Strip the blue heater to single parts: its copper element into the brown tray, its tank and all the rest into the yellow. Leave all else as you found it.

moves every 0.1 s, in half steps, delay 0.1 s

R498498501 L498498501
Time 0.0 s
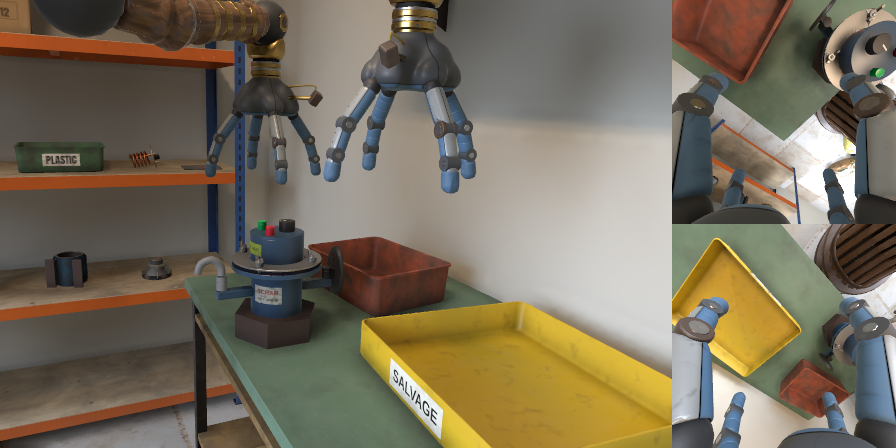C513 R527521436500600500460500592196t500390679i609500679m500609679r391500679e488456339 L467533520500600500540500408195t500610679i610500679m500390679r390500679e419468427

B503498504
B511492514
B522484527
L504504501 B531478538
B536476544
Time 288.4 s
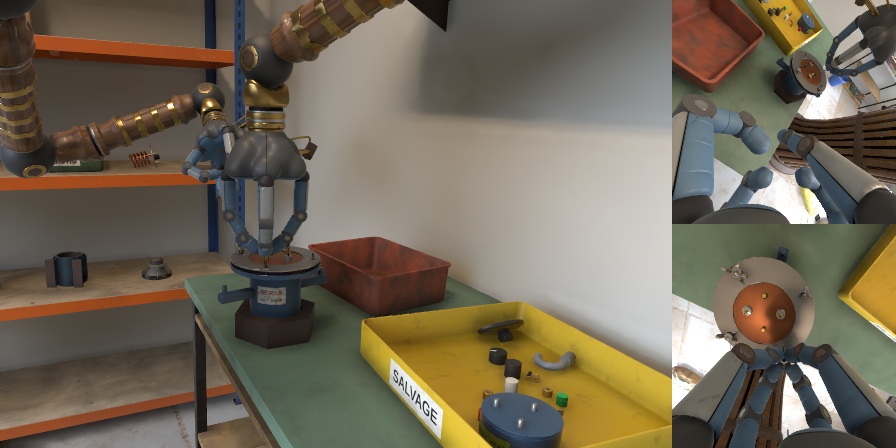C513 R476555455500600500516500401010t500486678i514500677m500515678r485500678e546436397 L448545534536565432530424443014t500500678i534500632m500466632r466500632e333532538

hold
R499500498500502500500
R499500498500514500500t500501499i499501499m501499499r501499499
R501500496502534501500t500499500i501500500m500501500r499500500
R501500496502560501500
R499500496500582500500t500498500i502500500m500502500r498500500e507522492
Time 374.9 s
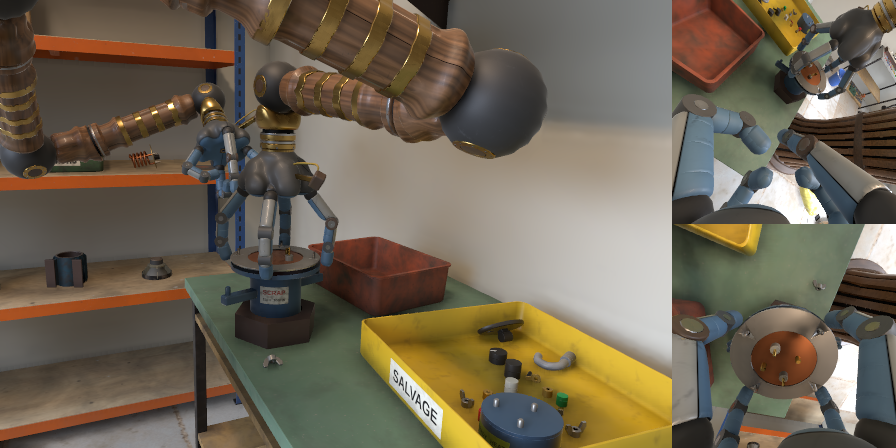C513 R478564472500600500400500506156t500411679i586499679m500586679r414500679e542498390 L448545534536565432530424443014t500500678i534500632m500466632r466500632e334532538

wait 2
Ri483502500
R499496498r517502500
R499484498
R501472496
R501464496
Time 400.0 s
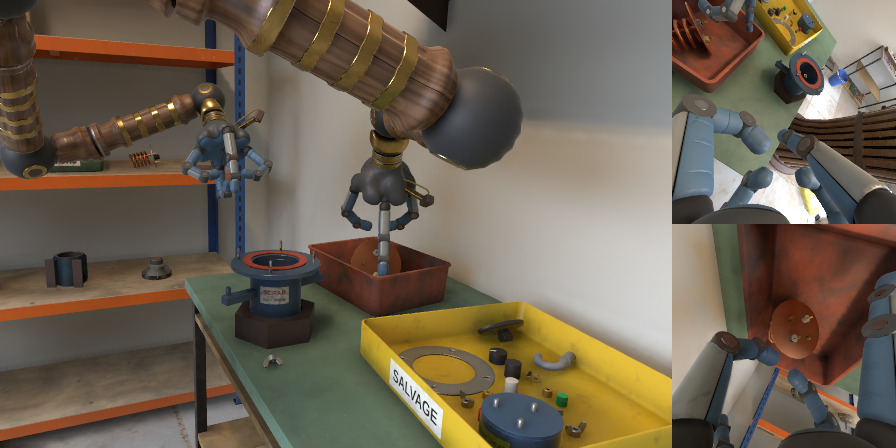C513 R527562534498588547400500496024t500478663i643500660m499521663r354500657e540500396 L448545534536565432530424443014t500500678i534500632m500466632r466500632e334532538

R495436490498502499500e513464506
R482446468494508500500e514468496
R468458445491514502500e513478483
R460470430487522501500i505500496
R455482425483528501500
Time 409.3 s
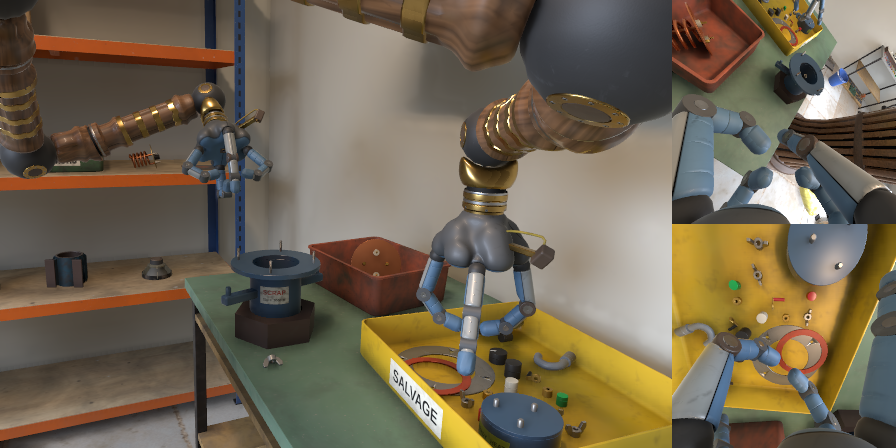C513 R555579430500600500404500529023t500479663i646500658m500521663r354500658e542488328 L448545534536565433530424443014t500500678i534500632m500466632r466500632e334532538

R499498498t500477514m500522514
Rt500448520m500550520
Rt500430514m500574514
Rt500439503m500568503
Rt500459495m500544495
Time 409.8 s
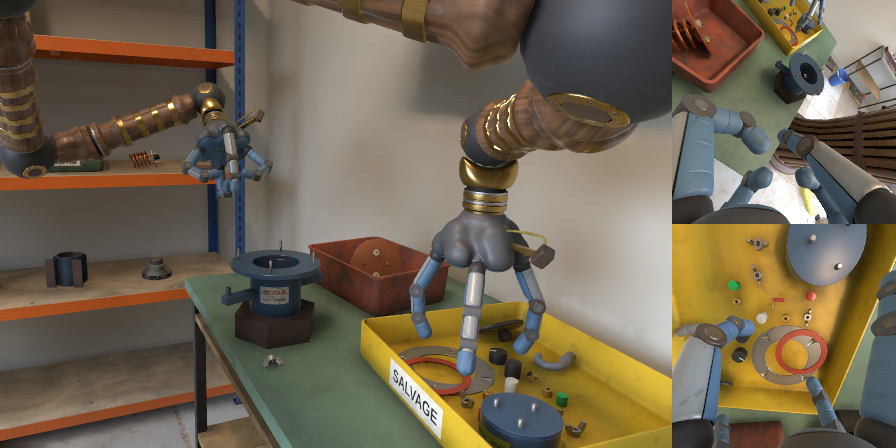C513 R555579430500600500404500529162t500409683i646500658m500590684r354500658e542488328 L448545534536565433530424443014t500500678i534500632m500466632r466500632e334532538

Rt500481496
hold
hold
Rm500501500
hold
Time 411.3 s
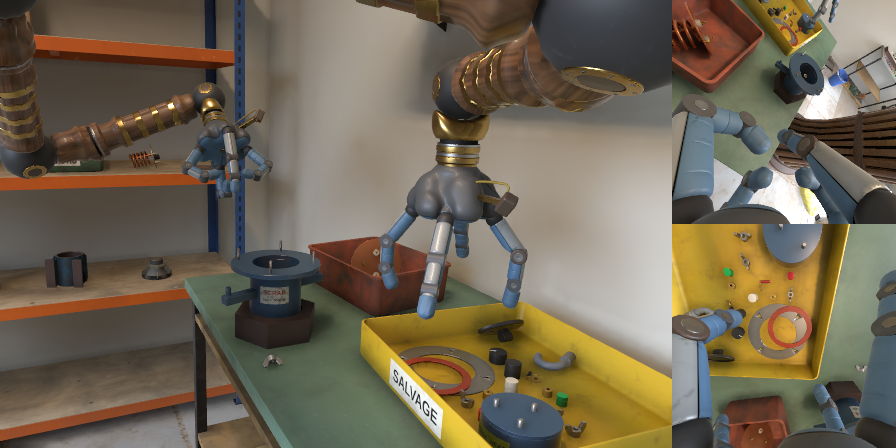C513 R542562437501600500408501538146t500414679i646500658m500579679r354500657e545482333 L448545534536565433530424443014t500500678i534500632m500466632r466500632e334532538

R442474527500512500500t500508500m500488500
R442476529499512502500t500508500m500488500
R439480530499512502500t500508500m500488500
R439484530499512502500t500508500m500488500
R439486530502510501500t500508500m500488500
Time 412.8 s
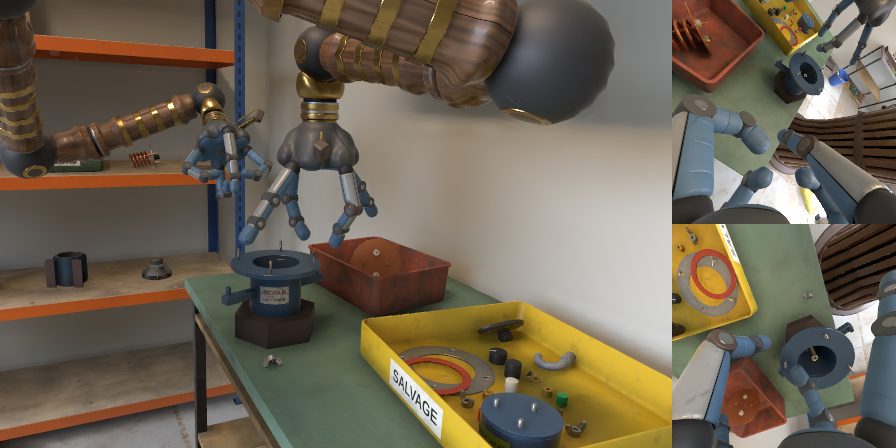C513 R493551463501600500426501568041t500464679i646500658m500525680r354500657e548489376 L448545534536565433530424443014t500500678i534500632m500466632r466500632e334532538

R445492526499508502500t500513499m500493499e491504560
R450494523501506502500t500511500m500495500
R457494519t500511500
R466494515t500501499i499500501m500495498r501500501
R474496511500502500500t500501500i501500500m500499500r499500500
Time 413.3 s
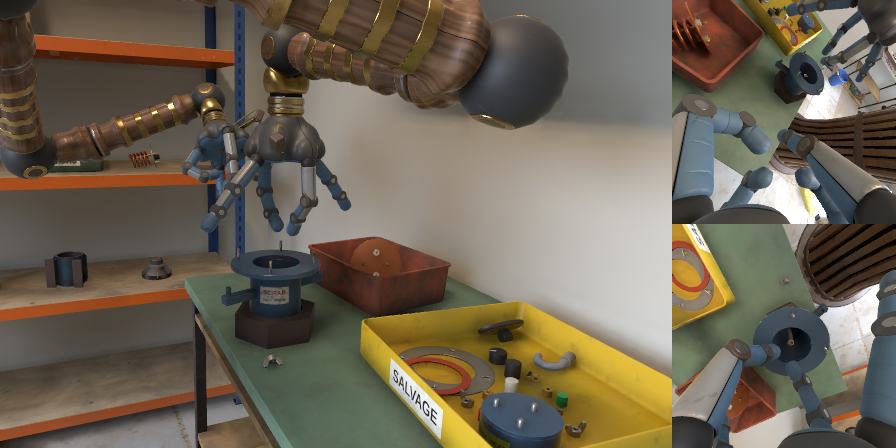C513 R480550470500600500430500571016t500481678i646500658m500516679r354500658e545491389 L448545534536565432530424443014t500500678i534500632m500466632r466500632e334532538

R481496507t500500501m500499499
Rt500505499i498500501m500496498r502500501
Rt500501500i499500500m500501500r501500500
Rt500501499m499500500
Rt500503499i503500498m500497499r501500501
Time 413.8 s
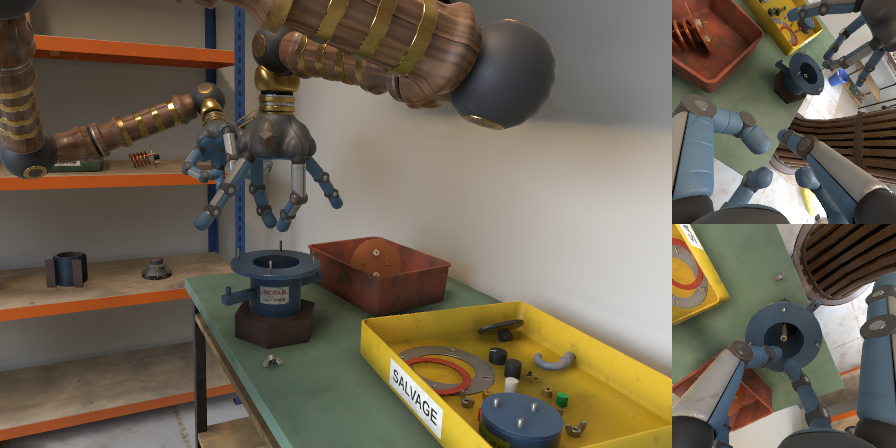C513 R478549471500600500430500572013t500482678i641500662m500514678r355500658e544491392 L448545534536565433530424443014t500500678i534500632m500466632r466500632e334532538

R499510498t500501500i505500495m500501500r499500500
R501530498t500502499i504500497m500496498r500500501
R501548496t500504498i497500502m500493496r505500505
R501558496t500506497i492500506m500491495r507500506
R501560496r508500507e493524488
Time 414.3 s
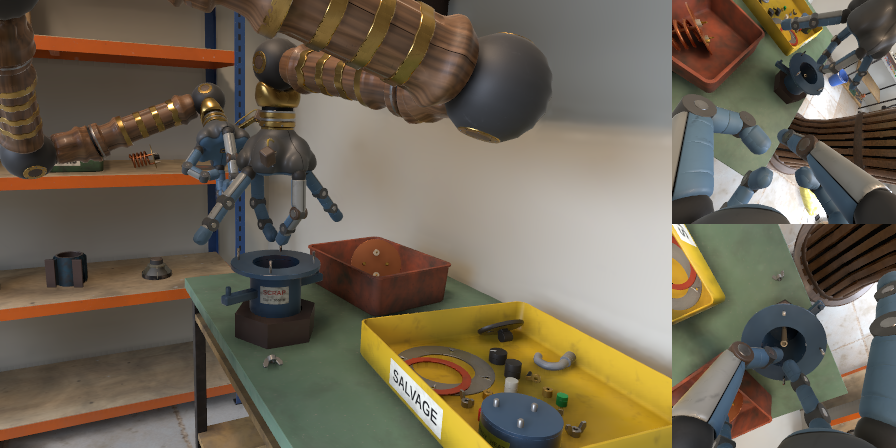C513 R478559471500600500430500572001t500487676i641500662m500507674r358500661e543496390 L448545534536565433530424443014t500500678i534500632m500466632r466500632e334532538

R501562496i492500506r508500507e493524490
R501556498t500495504i508500494m500510506r493500494e493526490
R501542498r494500494e494520492
R499526498t500496503m500510505r491500492
Ri503500497m500515509
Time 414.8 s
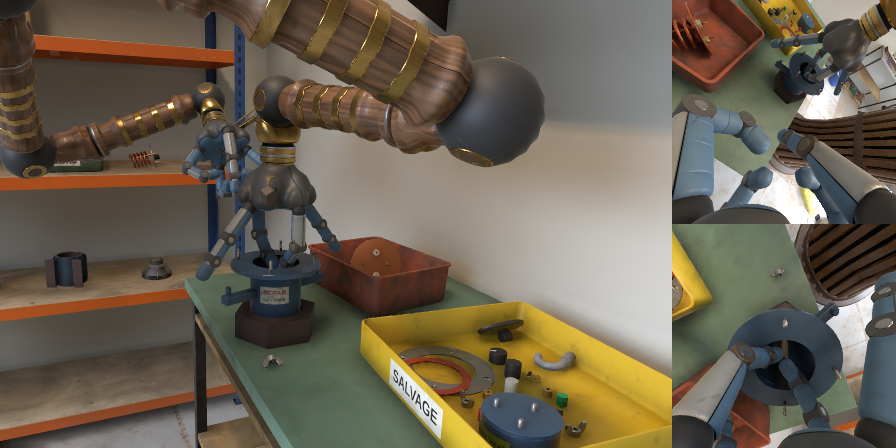C513 R478570472500600500430500572000t500483680i645500659m500502670r357500660e541500389 L448545534536565433529424443014t500500678i534500632m500466632r466500632e334532538

Rm500520512
Ri501500499m500523514
Rt500502499i504500497m500526515
R502516494t500505498i503500498m500516510r501500501
Rt500508496i499500501m500509506r505500505
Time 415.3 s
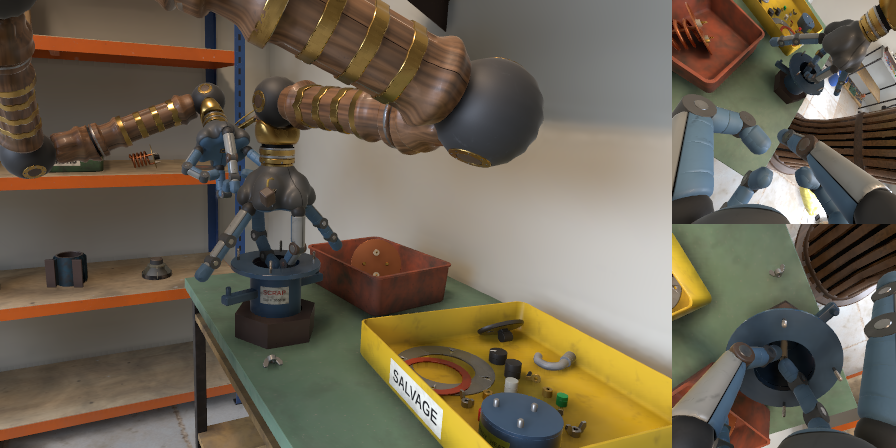C513 R478570472500600500430500572000t500483680i646500658m500502669r354500658e541501389 L448546534536565433530424443014t500500678i534500632m500466632r466500632e334532538

Rt500510495i493500506m500505504r508500506
Ri490500508r508500506
Ri491500507r508500506
R502512494i492500506r508500506
R502502494i492500506r508500505
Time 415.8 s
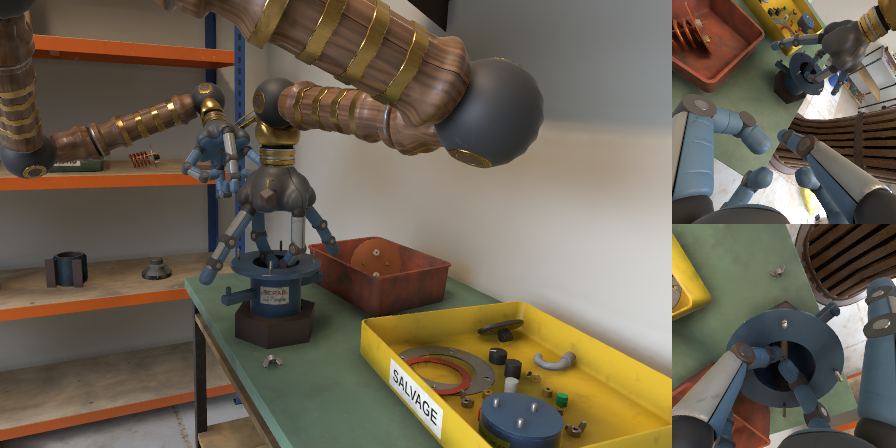C513 R479571472500600500430500572000t500484679i635500667m500503668r365500666e541501388 L448545534536565433530424443014t500500678i534500632m500466632r466500632e334532538

R499484496i492500505r508500505
R499460496i493500504m500503504r508500505
R499438498t500503498r508500505
R499428498t500503498i495500503m500499500r509500505
R499430498t500497503i520500485m500508506r479500485e514462510
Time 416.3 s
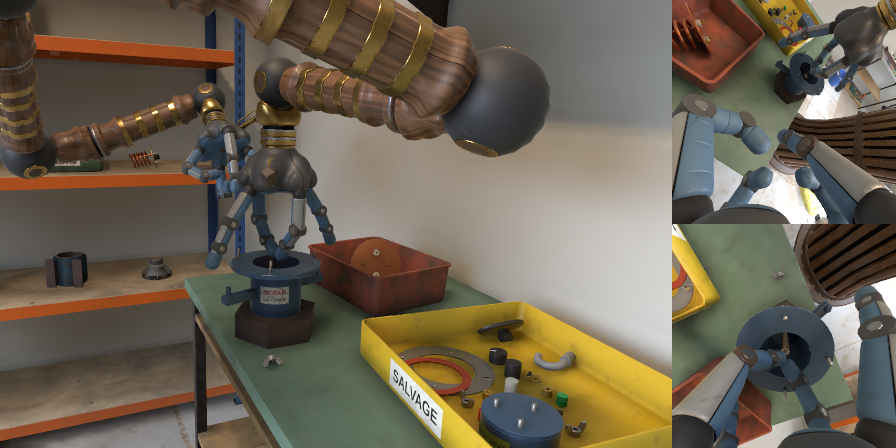C513 R479559471500600500430500572000t500490676i625500673m500507673r378500674e543496390 L448545534536565432530424443014t500500678i534500632m500466632r466500632e334532538

R499456496t500500503m500505506
hold
Rt500504501m500498502
Rt500505500m500495500
R499498498m500494500
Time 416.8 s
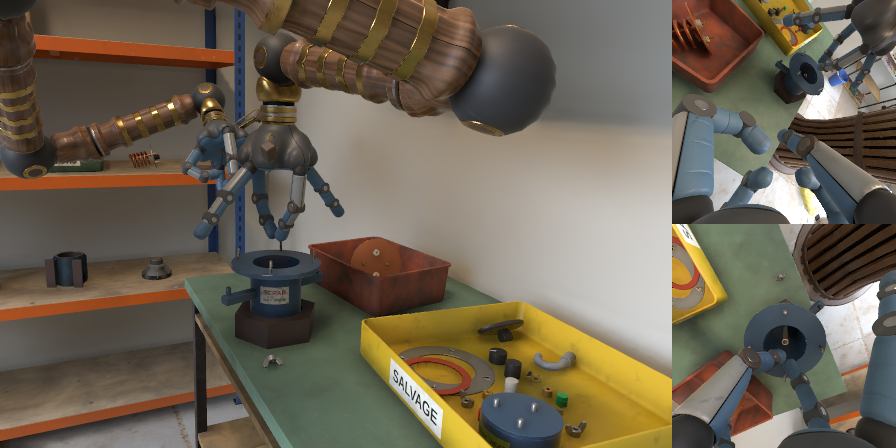C513 R479553471500600500430500572000t500492679i646500658m500511680r355500658e544492391 L448545534536565432530424443014t500500678i534500632m500466632r466500632e334532538

Rt500503499m500496498
Rt500506497i497500503m500491495r502500502
R499510498t500504497m500493495
R499524498t500498499i499500501m500500498r501500501
R499534498t500491499i501500499m500506499r499500499
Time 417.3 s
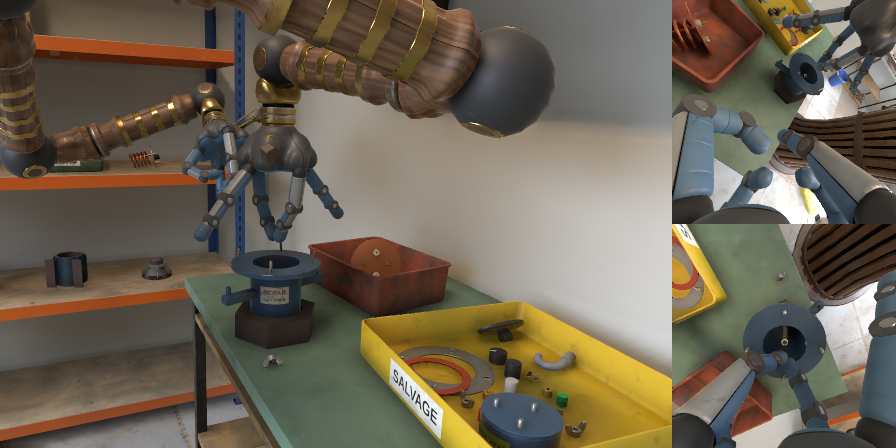C513 R478556471500600500430500572000t500493679i644500660m500509679r356500659e544494391 L448545534536565433530424443014t500500678i534500632m500466632r466500632e334532538

R501538498t500490500i502500498m500508500r498500498
R501540498i502500498
R499542498r498500498
R499536498r497500497
R499526498
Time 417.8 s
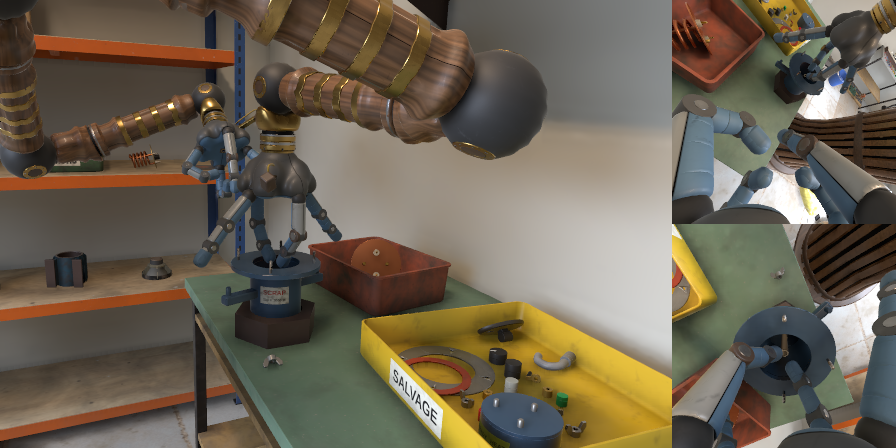C513 R478567472500600500430500572015t500483679i646500657m500517679r356500660e542499389 L448545534536565433530424443014t500500678i534500632m500466632r466500632e334532538

R499514498
hold
R499502496
hold
Rm500502501
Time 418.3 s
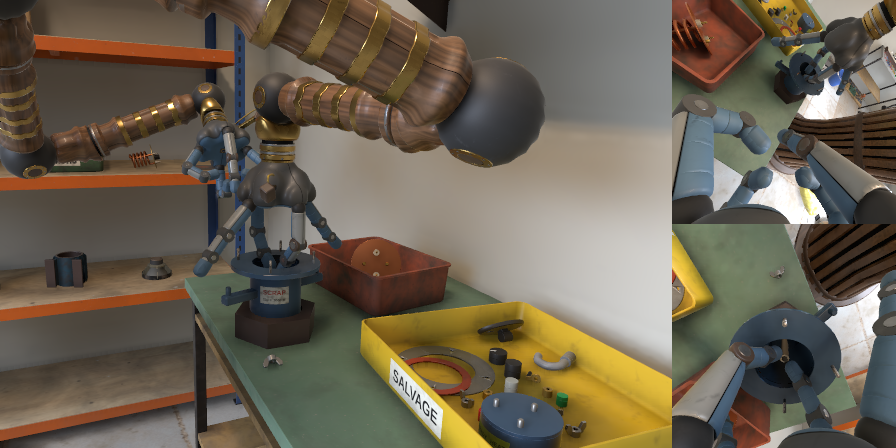C513 R478569471500600500430500572014t500483679i646500657m500516678r356500660e541501388 L448545534536565432530424443014t500500678i534500632m500466632r466500632e334532538

R501500498
R501500496
R501502496
R501502496m500502501
R501504496
R501504496m500502501
hold
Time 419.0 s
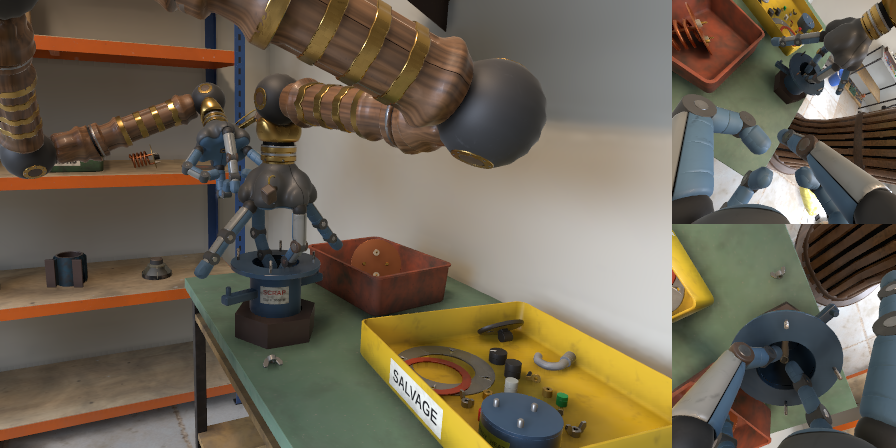C513 R479570471500600500430500572014t500483679i646500657m500516679r356500660e542501388 L448545534536565432530424443014t500500678i534500632m500466632r466500632e334532538

R499502498
Rm500503500
Rm500503501
Rt500499501
R499502498m500504502
R499504498499500502500t500498501
R499506498
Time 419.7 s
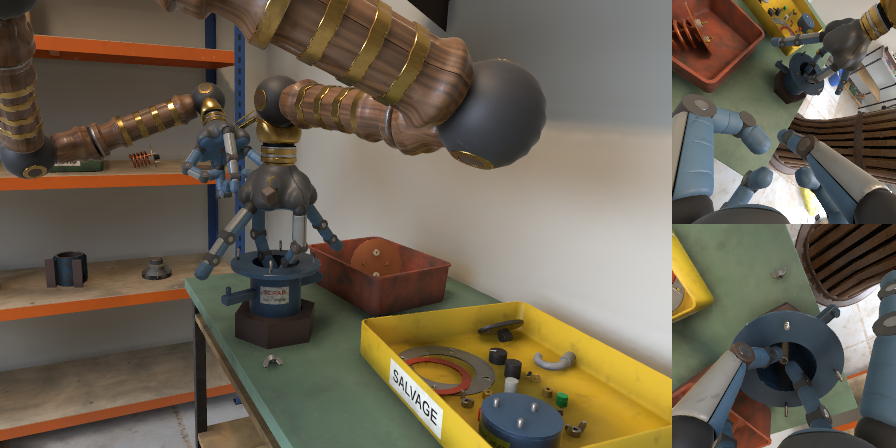C513 R479570471500600500430500572013t500484679i646500657m500516678r356500660e541501388 L448545534536565433530424443014t500500678i534500632m500466632r466500632e334532538

R499508498m500505502
R499510498t500497501
R501510498
Rt500496502m500507503
Rt500495502
hold
Rt500494502m500508503
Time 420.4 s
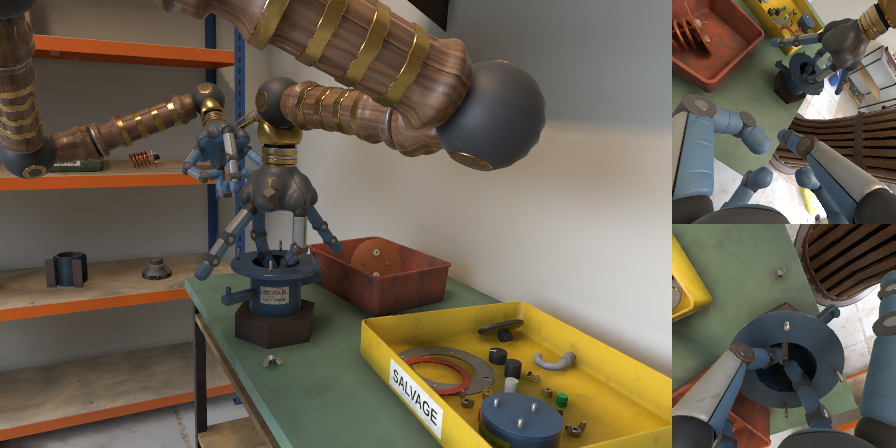C513 R479570471499600500430499572011t500485677i646500657m500515678r356500660e541501387 L448545534536565432530424443014t500500678i534500632m500466632r466500632e334532538

Rt500494503m500509504
R501514496t500493503
R501522496499500498500m499510504
R501524496t500492504e499502504
Rm499511504
Rt500491505m499512505
Rt500490505m499513505
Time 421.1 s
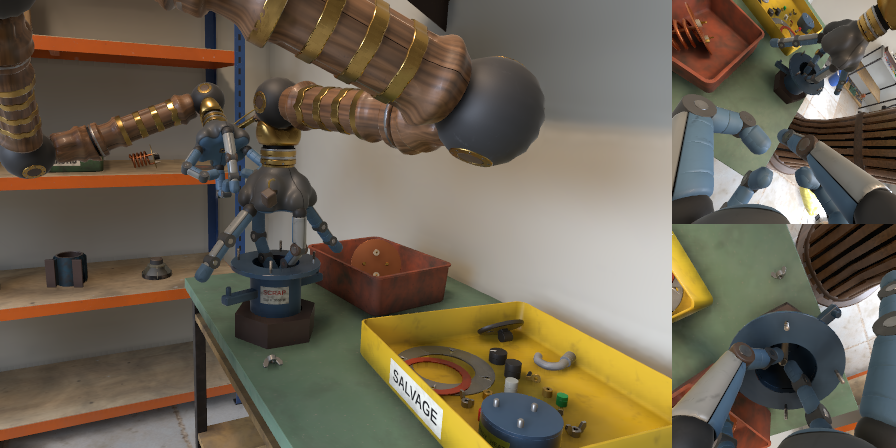C513 R479571471501600500430501572009t500486677i646500657m500514677r356500660e542500388 L448545534536565433530424443014t500500678i534500632m500466632r466500632e334532538

Rt500489505
Rm499514506
Rt500488505
Rm499515506
Rt500498501i499500501m500502500r498500498
Rt500503499i494500505m500495497r501500501
Rt500506497i492500506m500491495r506500505
Ri492500506r509500507
Ri492500506r509500507
